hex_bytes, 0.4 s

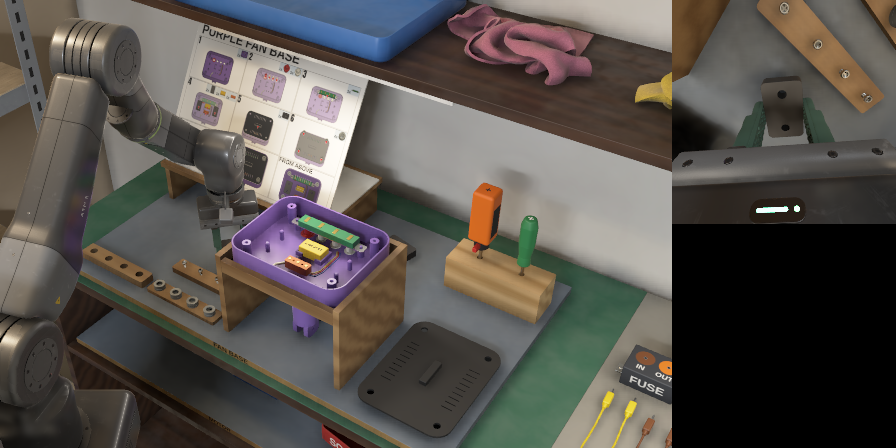R -212 1073 1324, 1 100 0, -98 1 -20, 39. Camera 1908, 0 61 79, 100 1 0

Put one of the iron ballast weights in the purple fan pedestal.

94A7AA3B280A81BA14BE8
